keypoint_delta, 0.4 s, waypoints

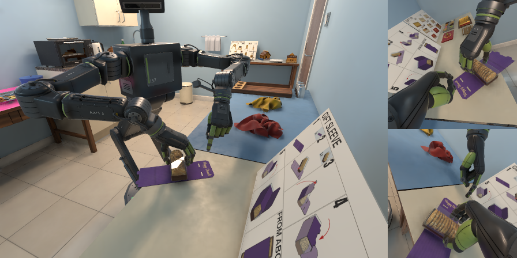R -63 397 556, -1 100 0, 98 1 19, 47, tips 15 16 124, 21 78 125, 4 78 125, -13 78 121, -27 77 109. L 58 359 634, -21 98 6, -2 -6 100, 0, tips 32 -78 94, 29 -110 122, 6 -40 64, -10 -38 59, -22 -38 55. Base. Camera 1232, -1 45 89, 100 2 0

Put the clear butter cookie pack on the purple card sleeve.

R500515500514501503485501497t499517497i500490498m500495499r500497500l500499500 L500500500t500500500i500500500m500500500r500500500l500500500 B500500500
